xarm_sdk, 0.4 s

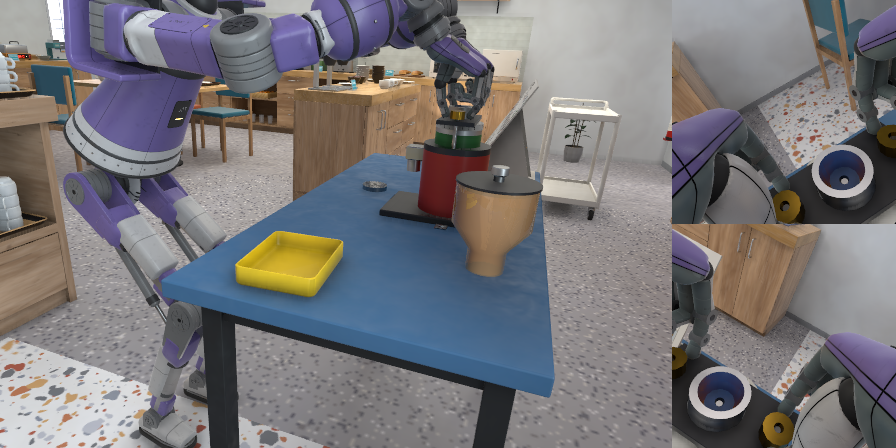R 677 27 961, -4 21 -98, 98 17 0, 17, tips 15 24 124, 15 68 125, 6 44 74, -10 41 66. L 671 140 961, -2 -21 -98, -100 8 0, 17, tips 15 -24 124, 15 -69 125, 6 -43 74, -10 -40 66. Base. Camera 831 -883 1057, -37 86 -34, 91 41 4
right.set_servo_cartesian([677.1, 26.6, 960.5, -179.9, -12.1, 100.0])
right.set_gripper_position(152)
right.move_thumb(14.8, 23.8, 123.9)
right.move_index(15.4, 68.4, 125.2)
right.move_middle(6.4, 43.5, 73.9)
right.move_ring(-10.4, 40.5, 66.5)
left.set_servo_cartesian([670.9, 140.0, 960.7, 179.7, -12.0, -94.3])
left.set_gripper_position(151)
left.move_thumb(15.1, -23.9, 124.3)
left.move_index(15.1, -68.5, 125.3)
left.move_middle(6.2, -43.3, 74.3)
left.move_ring(-9.9, -40.4, 65.9)
base.move(0.0, 0.0, 0.0)

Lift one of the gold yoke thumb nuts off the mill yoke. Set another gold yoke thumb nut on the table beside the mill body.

right.set_servo_cartesian([675.7, 28.1, 961.3, -180.0, -12.0, 100.0])
right.set_gripper_position(155)
right.move_thumb(14.5, 24.0, 123.7)
right.move_index(14.7, 69.5, 125.1)
right.move_middle(6.0, 43.7, 74.7)
right.move_ring(-10.4, 40.5, 66.6)
left.set_servo_cartesian([670.3, 141.2, 961.4, 179.9, -12.0, -94.3])
left.set_gripper_position(153)
left.move_thumb(14.9, -24.0, 124.3)
left.move_index(15.2, -68.9, 126.1)
left.move_middle(6.1, -44.1, 74.0)
left.move_ring(-10.2, -40.4, 65.8)
